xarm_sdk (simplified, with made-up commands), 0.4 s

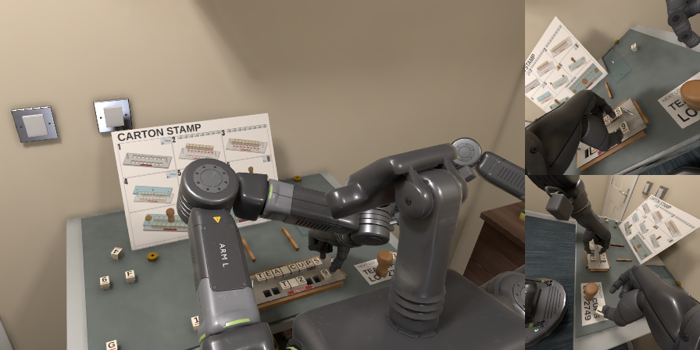R 377 -288 117, -23 19 -95, 54 84 4, 15, tips 15 26 124, 15 68 126, 6 44 74, -10 40 66, -22 39 60. L 378 -94 73, 4 7 -100, -100 0 -4, 17, tips 15 -25 125, 16 -68 126, 6 -45 64, -10 -42 57, -22 -41 51. Base. Camera -206 332 723, 78 -34 -52, -38 -92 4
right.set_servo_cartesian([377.2, -288.2, 117.3, 177.4, -17.1, 148.2])
right.set_gripper_position(133)
right.move_thumb(15.1, 25.8, 124.2)
right.move_index(15.0, 68.0, 125.7)
right.move_middle(6.2, 43.7, 74.4)
right.move_ring(-9.8, 40.1, 66.1)
right.move_little(-21.5, 39.2, 59.7)
left.set_servo_cartesian([377.6, -93.7, 73.3, -177.9, 4.2, -89.7])
left.set_gripper_position(147)
left.move_thumb(15.2, -25.0, 124.5)
left.move_index(15.7, -68.5, 125.9)
left.move_middle(6.4, -44.8, 63.9)
left.move_ring(-9.7, -42.3, 56.8)
left.move_little(-21.9, -41.5, 51.4)
base.move(0.0, 0.0, 0.0)

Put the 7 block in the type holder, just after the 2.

right.set_servo_cartesian([376.6, -288.2, 120.1, 177.4, -17.3, 148.2])
right.move_thumb(15.2, 25.6, 124.2)
right.move_index(14.7, 68.2, 125.7)
right.move_middle(6.1, 43.8, 74.4)
right.move_ring(-9.9, 40.2, 65.6)
right.move_little(-21.4, 39.3, 59.4)
left.set_servo_cartesian([377.6, -93.9, 119.2, -177.9, 4.3, -89.7])
left.set_gripper_position(143)
left.move_thumb(15.4, -24.9, 124.6)
left.move_index(14.7, -68.5, 125.9)
left.move_middle(6.4, -43.1, 74.2)
left.move_ring(-9.7, -40.3, 62.7)
left.move_little(-21.7, -39.4, 56.0)
base.move(0.1, 0.0, 0.0)
